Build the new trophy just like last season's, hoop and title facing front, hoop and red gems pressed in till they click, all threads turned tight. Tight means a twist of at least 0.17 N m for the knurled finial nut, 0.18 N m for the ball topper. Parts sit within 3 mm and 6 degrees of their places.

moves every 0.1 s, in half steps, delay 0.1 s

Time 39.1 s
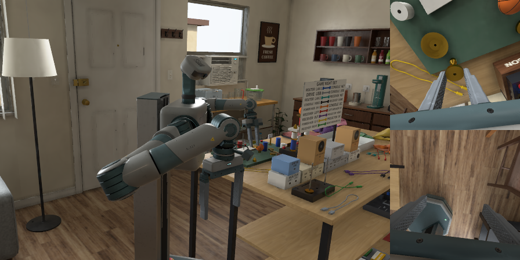C514 R523620480500600499422500437128e448589465 L604646747512596474590500543040e513590789

L599446359498488500500
L599446359498486500500
L599446359498486498500
L599446359498488498500
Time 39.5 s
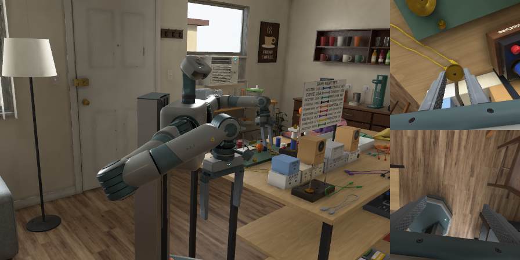C514 R523620480500600499422500437128e448589465 L619639728513596475588500548040e537584787

L599446359498488498500
L599448359498488498500e651452423
L599448357500486498500e647448412
L599446359500486498500e641444401
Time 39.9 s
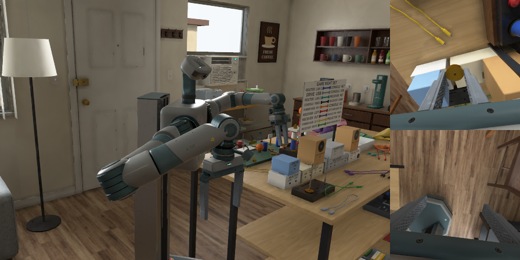C514 R523620480500600499422500437128e448590465 L637630702515596476584500555040e561577777

L599446359500486498500
L599446359498488498500
L599446359498488498500
L599446359498488498500
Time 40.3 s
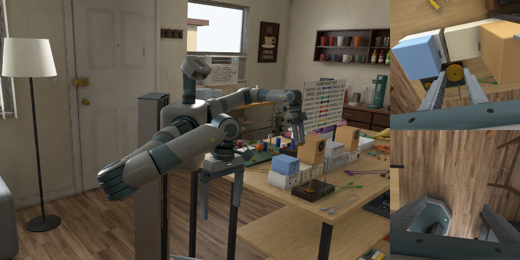C514 R523621480500600499422500437128e448590465 L653622680517596477579500561040e583569761

L598454363498486498500
L584484381500488498500
L569518404500490498500e562494400
L543540440
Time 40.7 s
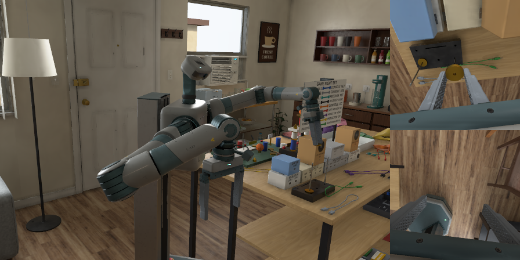C514 R523621479500600499422500437128e448590465 L668616659518596479575500566040e600563740

L523544470
L508532491
hold
hold
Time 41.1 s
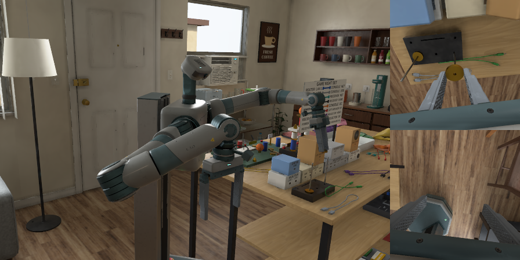C514 R523621480500600500422500437128e448590465 L673622653520596479574500568040e605564732

hold
hold
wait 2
L497498505
hold
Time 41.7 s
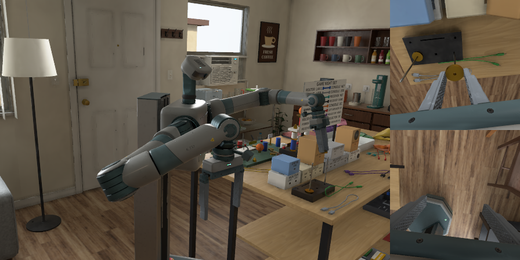C514 R523621480500600500422500437128e447590465 L673623653520596479574500568040e605565732

L497498505
hold
hold
hold
L508504491
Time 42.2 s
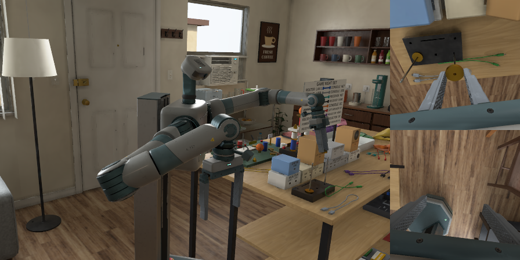C514 R523621480500600500422500437128e448590465 L673623653520596479574500568040e605565733

L519510479
L527516471
L529520469
L521524480
